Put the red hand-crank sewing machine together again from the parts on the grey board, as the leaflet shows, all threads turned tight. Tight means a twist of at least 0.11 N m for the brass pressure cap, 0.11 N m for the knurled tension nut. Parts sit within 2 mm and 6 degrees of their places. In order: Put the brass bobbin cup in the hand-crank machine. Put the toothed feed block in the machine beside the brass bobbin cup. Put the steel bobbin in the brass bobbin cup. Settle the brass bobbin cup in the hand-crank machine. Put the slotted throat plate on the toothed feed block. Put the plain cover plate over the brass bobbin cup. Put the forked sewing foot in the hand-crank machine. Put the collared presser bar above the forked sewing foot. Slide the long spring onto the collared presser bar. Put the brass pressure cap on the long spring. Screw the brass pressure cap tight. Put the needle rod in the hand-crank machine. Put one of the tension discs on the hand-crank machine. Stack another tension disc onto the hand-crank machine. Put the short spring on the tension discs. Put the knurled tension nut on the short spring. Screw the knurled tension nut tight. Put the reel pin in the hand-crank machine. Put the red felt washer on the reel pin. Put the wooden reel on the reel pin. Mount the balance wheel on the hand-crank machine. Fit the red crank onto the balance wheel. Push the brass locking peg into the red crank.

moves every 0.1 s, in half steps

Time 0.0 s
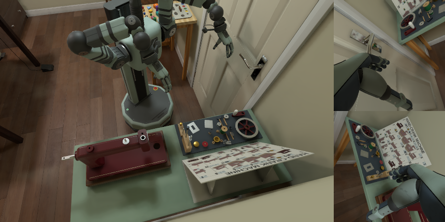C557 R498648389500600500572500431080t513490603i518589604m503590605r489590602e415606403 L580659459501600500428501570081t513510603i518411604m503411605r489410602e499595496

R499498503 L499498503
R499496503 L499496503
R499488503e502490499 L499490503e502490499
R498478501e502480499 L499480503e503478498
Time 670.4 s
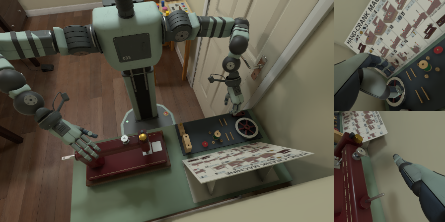C557 R432637310513599492582485445025t547587563i522621581m503629585r485622582e350588370 L575663365500600500459501591034t513484605i520437606m505438605r491466555e587617448

R491470504514500522500
R492476506512500518500
R493482504509500513500
R497488502506500508500
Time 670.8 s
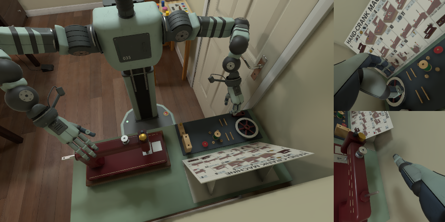C557 R430633311501600500583499444025t547587563i522621581m503629585r485622582e356579368 L575663365500600500459501591034t513484605i520437606m505438605r491466555e587617448

hold
hold
R497500502
hold
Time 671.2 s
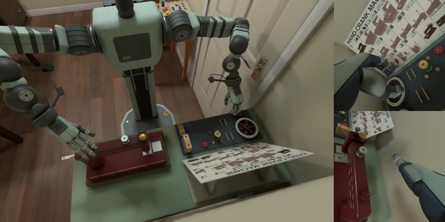C557 R430632311500600501583500444025t547587563i522621581m503629585r485622582e357578367 L575663365500600500459501591034t513484605i520437606m505438605r491466555e587617448

hold
R497500502
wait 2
Ri500499501
Rt503498501i499498503m500498502
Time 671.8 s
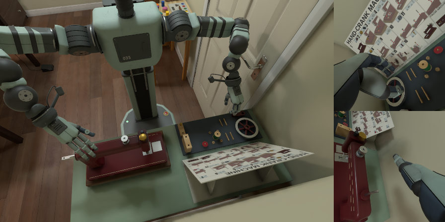C557 R430632311500600501583500444025t547587563i522621581m503629585r485622582e357578367 L575663365500600500459501591034t513484605i520437606m505438605r491466555e587617448

Rt516482511i496491509m500481514r500490508
Rt517458527i493481516m500437517r502457519
Rt498434537i492476517m501414488r505422502
Rt461422533i494477514m502429464r506425469
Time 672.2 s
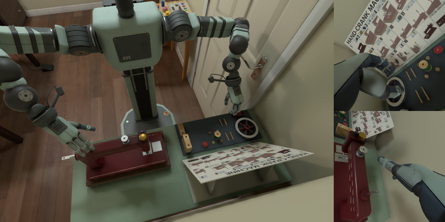C557 R430632311500600501583500444022t564553586i516604596m503570603r487580600e357578367 L575663365500600500459501591034t513484605i520437606m505438605r491466555e587617448

Rt454439519m502466460r504453456
Rt461463504m501493479r502486468
Rt481483497m500499493
Rt491493498m500500498r500500496
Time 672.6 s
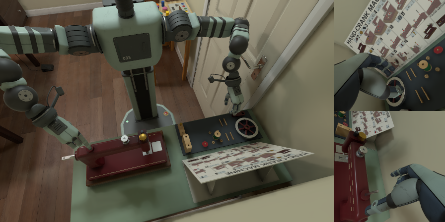C557 R430632311500600501583500444058t517493604i513590604m505537563r492534557e357578367 L575663365500600500459501591034t513484605i520437606m505438605r491466555e587617448

B500495500
Rr500500499 B500483500
B500468500
B500457500
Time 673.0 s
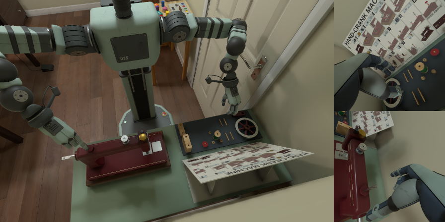C557 R425632309499600501583501444061t513490603i513590604m505537562r491534555e350578366 L570664364499600499459500591034t513484605i520437606m505438605r491466555e580616447

B500451500
B500452499
B500459499
B500474500
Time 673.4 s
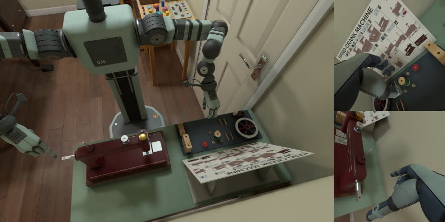C557 R401633303501600501583500444061t513490603i513590604m505537562r492534555e330578361 L547662358501600500460501591034t513484605i520437606m505438605r491466555e560617441

B500490500
hold
hold
hold
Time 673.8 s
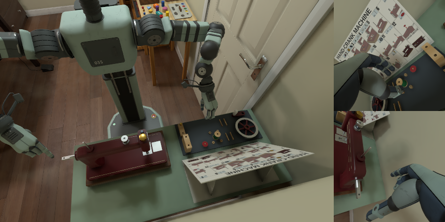C557 R402632303500600501583501444061t513490603i513590604m505537562r492534555e328578360 L547663358500600500459500591034t513484605i520437606m505438605r491466555e558618441

hold
hold
hold
hold
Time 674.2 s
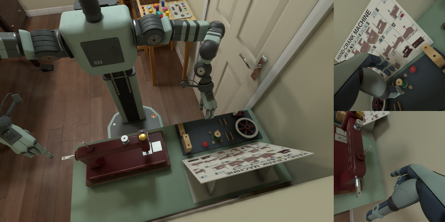C557 R400633303500600501583500444061t513490603i513590604m505537562r492534555e327578360 L545663357501600500460501591034t513484605i520437606m505438605r491466555e558617441

hold
hold
hold
Lt500503500i500496500m500503498
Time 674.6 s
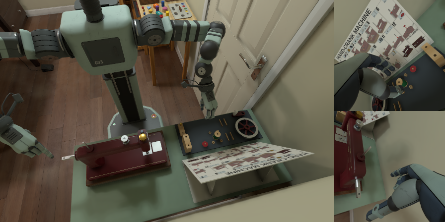C557 R401632303500600501583500444061t513490603i513590604m505537562r492534555e328578360 L546663357500600500460501591034t513484605i520437606m505438605r491466555e558617441

Lt500511501i498488501m499515489
Lt500520500i496479500m499525473
Lt500523499i496478498m500521465
Lt500518498i495486497m501511469
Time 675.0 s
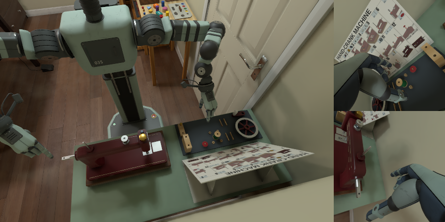C557 R401632303500600501583500444061t513490603i513590604m505537562r492534555e328578360 L546663357500600500460501591049t513501605i517417606m504461581r491466555e558617441

Li496494498m501502486
Lm500502494
Lm500500497
hold
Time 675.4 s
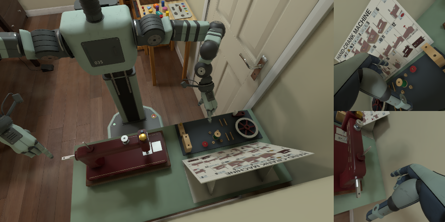C557 R401632303500600501583500444061t513490603i513590604m505537562r492534555e328578360 L546663357500600500460501591060t513511603i513411604m505464564r491466555e558617441

L499496503t500494501i500502500
L503478498498500501500t500491500i500505501
L505458489498500504500t500488495i500508499
L508444480499500506500t500488490i500509495
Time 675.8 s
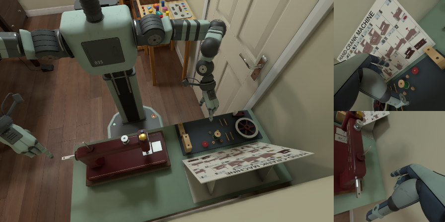C557 R401632303500600501583500444061t513490603i513590604m505537562r492534555e328578360 L547658356499600499459501591049t513502603i513417605m505463563r491466555e558613440

L509436470497500507500t500489488i500510491
L507442457497500509500t500490491i500510488e503430476
L506454448495502511500t500495495i500510491
L502474441495502511500t500497498i500504495
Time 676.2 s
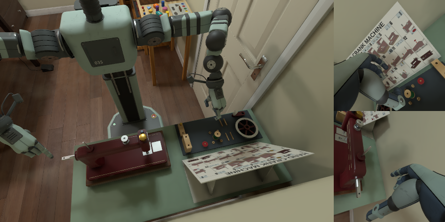C557 R401633303500600501583500444061t513490603i513590604m505537562r492534555e328578360 L548646347492600497460500592029t513489592i513431593m505463563r491466555e559599435

L501492444494500509500t500498499i500503499
L497516456497500509500t500496499i500500499
L496532469497500509500t500493499i500504499m500500498r500500499
L493550483494500509500t500499500i500501500m500501500r501500500
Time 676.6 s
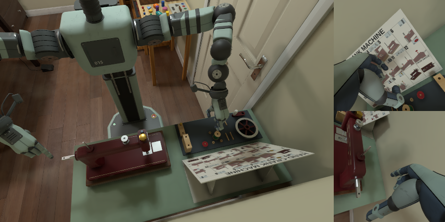C557 R401633303500600501583500444061t513490603i513590604m505537562r492534555e328578360 L548649336485599494460499592024t513485590i513434591m505463562r491466555e558592428

L494566494493500512500t500498500i500504500m500500499r500500499
L496580505493500514500t500503500i500500501m500500501r500500501
L499592510493500514500t500502500
L502598511494500513500i500499500
